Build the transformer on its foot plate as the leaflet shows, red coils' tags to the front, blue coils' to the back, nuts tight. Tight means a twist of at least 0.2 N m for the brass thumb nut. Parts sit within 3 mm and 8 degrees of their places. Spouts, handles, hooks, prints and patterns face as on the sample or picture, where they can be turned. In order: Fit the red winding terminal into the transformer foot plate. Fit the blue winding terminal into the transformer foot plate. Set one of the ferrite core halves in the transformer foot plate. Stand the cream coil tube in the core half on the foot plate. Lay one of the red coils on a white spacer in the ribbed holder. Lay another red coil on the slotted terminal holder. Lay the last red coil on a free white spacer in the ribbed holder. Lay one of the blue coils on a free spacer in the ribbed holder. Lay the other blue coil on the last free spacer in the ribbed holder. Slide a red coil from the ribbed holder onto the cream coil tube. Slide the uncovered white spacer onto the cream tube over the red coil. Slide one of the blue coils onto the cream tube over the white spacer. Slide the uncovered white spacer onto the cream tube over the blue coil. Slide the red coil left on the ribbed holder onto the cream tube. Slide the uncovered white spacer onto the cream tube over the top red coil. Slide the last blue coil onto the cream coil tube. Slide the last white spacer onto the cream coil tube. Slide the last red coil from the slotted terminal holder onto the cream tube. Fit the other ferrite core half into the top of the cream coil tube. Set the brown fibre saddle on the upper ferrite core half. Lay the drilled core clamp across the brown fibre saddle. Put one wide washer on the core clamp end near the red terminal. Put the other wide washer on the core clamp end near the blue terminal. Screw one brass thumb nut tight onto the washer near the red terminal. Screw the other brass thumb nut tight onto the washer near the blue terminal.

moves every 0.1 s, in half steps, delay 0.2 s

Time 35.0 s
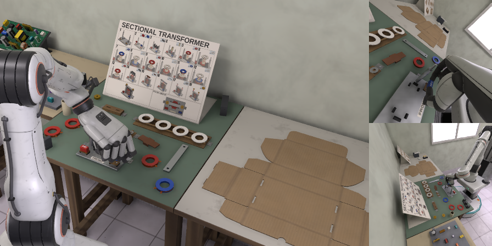C536 R453715496502600499590498457010t524545654i525587656m509564589r486561579l469560572e422599418

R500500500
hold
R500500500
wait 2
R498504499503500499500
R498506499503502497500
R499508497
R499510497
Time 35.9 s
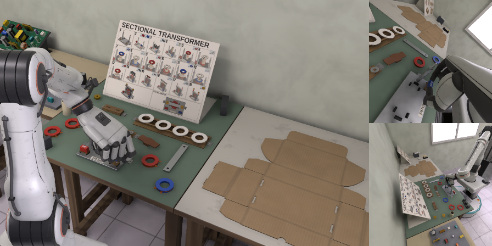C536 R453716497503600501590498456010t524545654i525587656m509564589r486561579l469560572e422599419

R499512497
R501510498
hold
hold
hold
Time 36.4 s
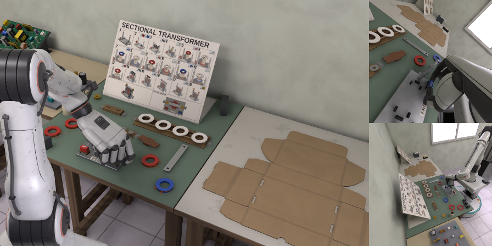C536 R452719497503600501590498456009t524545654i525587656m509564589r486561579l469560572e422599420

Rt501503499i500497499
Rt500500501i500499500
Rt500499500i500501500
Rt500498500i500502500
Rt500498500i500502500
Rt500498500
Ri500501500
Ri500501500m500499505r500499502l500499502
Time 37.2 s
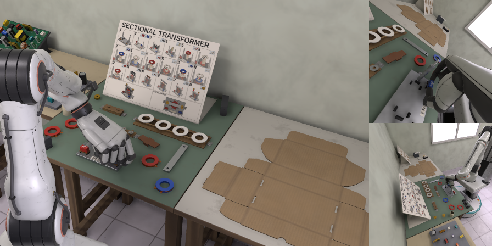C536 R452719497503600501590498456014t524542654i525590656m509564589r486561579l469560572e422599420

R500494500m500498510r500497509l501497508
R502486501i499501500m500497511r500498506l501498505
R502478501499500502500t500500501m500500509r500496506l501498508
R500478500i500501500m500501506r500497505l501499506
R500482500499498502500t500505500i500495500m500501505r500499507l501499506
Rt500505500
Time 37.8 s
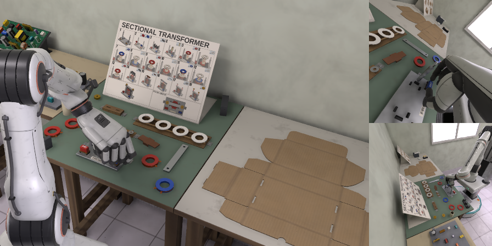C536 R452716497502600500590498456014t524541654i524592656m509561601r486557587l469556580e422599418

hold
Rt500502500i500495500
R503500499501500503500t500502500i500495500
R503500497i500495500
Rt500503500i500495500
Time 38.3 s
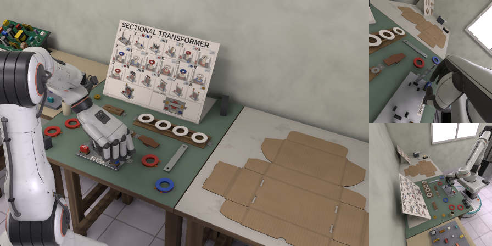C536 R452714497501600500590499457006t524547654i525586657m509562605r486557593l470556585e422599417

Rt500503500i500495500
R500502500t501504500i501495500
R500504500t501504500i501494500
R501508498t500504500i501494500
R501514498t500504500i500496500
